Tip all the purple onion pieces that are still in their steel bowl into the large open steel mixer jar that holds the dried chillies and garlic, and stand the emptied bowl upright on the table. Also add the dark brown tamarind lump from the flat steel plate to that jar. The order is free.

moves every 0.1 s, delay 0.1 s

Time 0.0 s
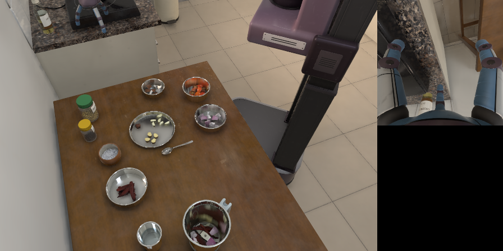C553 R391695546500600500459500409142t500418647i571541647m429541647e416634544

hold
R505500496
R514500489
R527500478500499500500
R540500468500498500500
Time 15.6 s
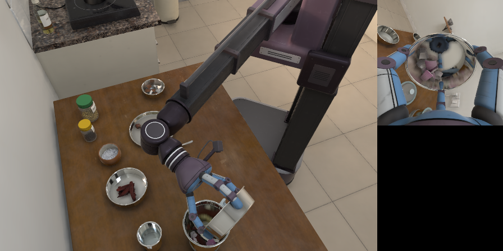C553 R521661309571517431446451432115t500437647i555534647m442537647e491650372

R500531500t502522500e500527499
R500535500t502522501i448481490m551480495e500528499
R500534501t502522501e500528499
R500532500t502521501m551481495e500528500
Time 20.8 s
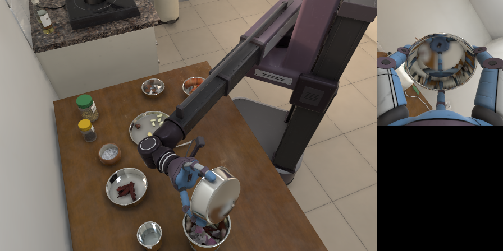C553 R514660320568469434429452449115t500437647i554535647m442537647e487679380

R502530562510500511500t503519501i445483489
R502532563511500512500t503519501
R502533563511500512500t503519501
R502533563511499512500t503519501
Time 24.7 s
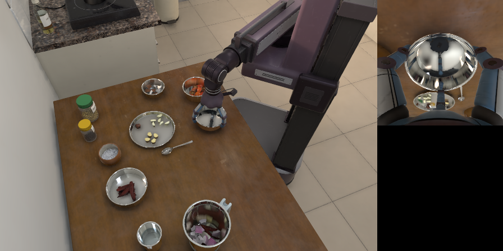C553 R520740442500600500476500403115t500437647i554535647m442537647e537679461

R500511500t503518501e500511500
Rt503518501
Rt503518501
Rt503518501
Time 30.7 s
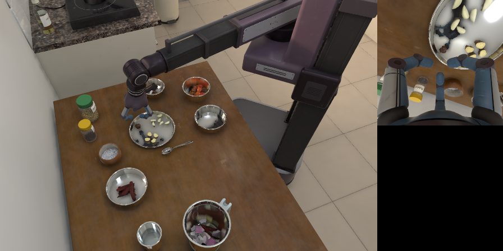C553 R443733436484598505523509403030t500477633i520512632m480512633e474671447

R500535500e498528500
R500534500e499528500
R500533500e499528500
R500529500e501528499
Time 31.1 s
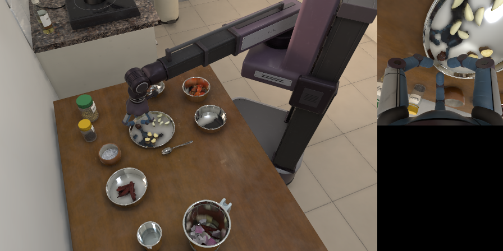C553 R443743436484599505523509403030t500477633i520512632m480512633e474681447

R500522500e502522499
hold
R500503500
hold
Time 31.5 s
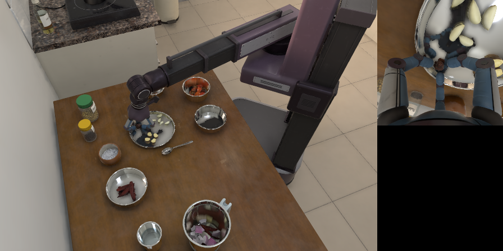C553 R443750436484598506523509403030t500477633i520512632m480512633e474689447

hold
hold
Rt500505500i496498500m504497500
hold
Ri496498501m505497500
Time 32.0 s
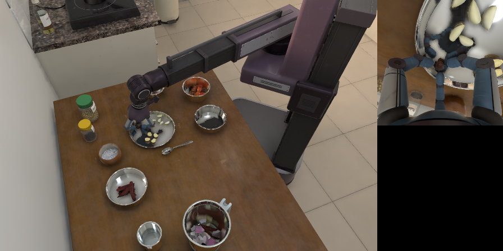C553 R443749436484598506523509403029t500478633i520512632m481511633e474689447

Rt500504500i496497500m505498500
Ri496497500
Rt500500499i498499499m502499499
Rt500502498i496497497m505497497
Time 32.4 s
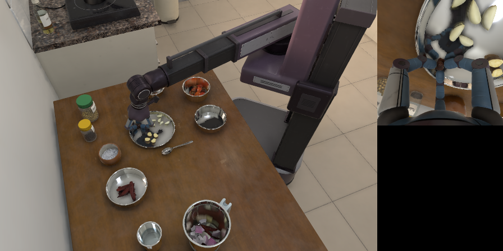C553 R443750436484598506523509403016t500484633i514508633m486508633e474689447

Rt500501500i499499500m501500500
Rt500501500i499499500m502499499
Rt500503499i496498498m504498498
Rt500504498i494497496m506496496
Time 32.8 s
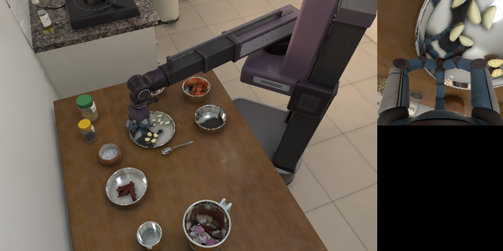C553 R443749436484598506523509403013t500485632i513507632m488507632e474689447

hold
R501500500
R503500499t500503498m505496496
R506500498m505497497
R509500497i495498497
R510500497
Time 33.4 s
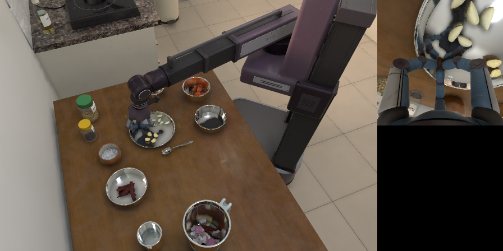C553 R444749436483598506523509403013t500484632i513507632m488507632e475689447

R509500498
R506500499
hold
hold
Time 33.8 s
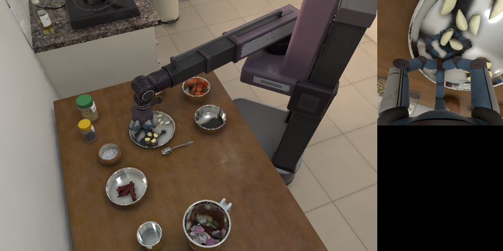C553 R447749435483598506523509403013t500485631i512507632m488507632e478689446

R501500500
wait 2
R500500499500500499500t500502499i496498497m504498497
R500501499499500497500t500501500i499499499m501499499
R499502500497500492500t500499500i501500500m499500500
